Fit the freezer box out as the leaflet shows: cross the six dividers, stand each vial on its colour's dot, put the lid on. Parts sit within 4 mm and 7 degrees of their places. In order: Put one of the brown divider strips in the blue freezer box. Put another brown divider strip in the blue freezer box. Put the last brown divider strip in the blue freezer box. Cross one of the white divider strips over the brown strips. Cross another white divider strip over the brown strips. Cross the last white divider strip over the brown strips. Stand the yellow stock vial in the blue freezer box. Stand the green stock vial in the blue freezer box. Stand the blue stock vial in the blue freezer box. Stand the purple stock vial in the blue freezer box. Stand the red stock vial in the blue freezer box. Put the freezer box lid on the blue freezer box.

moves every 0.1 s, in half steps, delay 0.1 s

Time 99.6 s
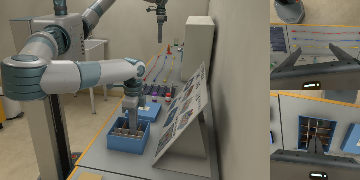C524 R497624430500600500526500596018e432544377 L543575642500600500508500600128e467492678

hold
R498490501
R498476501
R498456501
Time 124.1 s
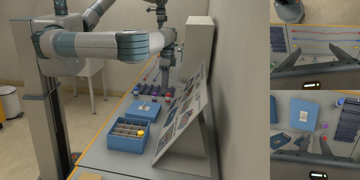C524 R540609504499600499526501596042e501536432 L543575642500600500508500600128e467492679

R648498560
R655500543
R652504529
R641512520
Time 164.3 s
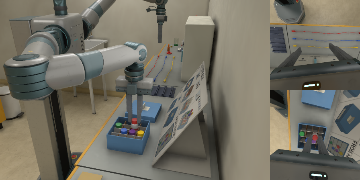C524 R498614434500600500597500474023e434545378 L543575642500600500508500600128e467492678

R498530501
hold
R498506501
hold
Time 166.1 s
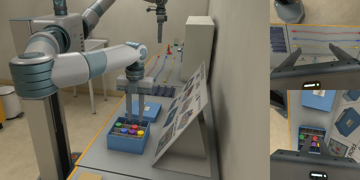C524 R500610441501600500596499473031e441542380 L542575642500600500508500600128e467492678

R532488646500506500500
R534496656
R533500658500506500500e649488585
R530506651502506499500
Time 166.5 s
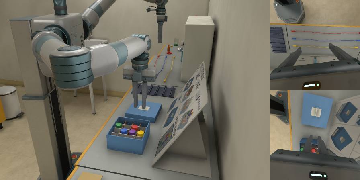C524 R505609465500600499596499471024e464541391 L543575642500600500508500600128e467492678

R527514637502506499500
R521522607
R514528576
R506526542
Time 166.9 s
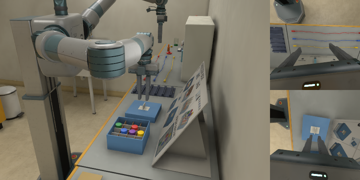C524 R509612484500600499595500468024e480541404 L543575642500600500508500600128e467492678

R503520520
R500512506
hold
hold
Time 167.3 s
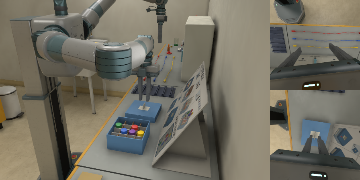C524 R510615487501600500595499468024e483543406 L543575642500600500508500600128e467492679

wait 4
R497498497
hold
hold
hold
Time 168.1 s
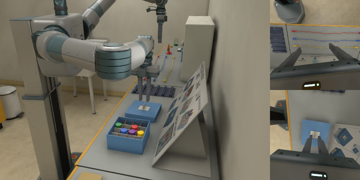C524 R510615487501600500595499468024e482543406 L543575642500600500508500600128e467492679

hold
R497512499
R496526499
R496542499
R497548499
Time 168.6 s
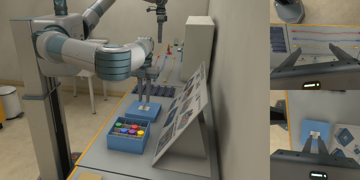C524 R510618487500600500595500468024e482545406 L543575642500600500508500600128e467492679

R497540499
R497528499
R498514501500500500500
R498506501500500500476
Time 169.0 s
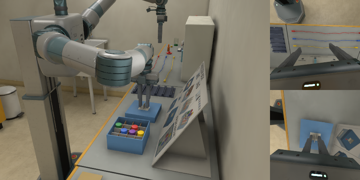C524 R510624486500600500595500468024e482549406 L543575642500600500508500600128e467492679

hold
hold
hold
hold
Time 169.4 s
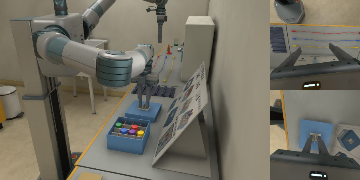C524 R510624487500600500595500468010e483549406 L543575642500600500508500600128e467492679

hold
R497496499
R497484499
R497466499e503476501
R497434497e500456500 Le509500495
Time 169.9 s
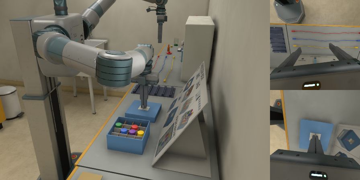C524 R510623487500600500595500468002e483548406 L543575642500600500508500600128e467492679

R497406492
R491392475
R485394452503498501500
R474418416503496503500
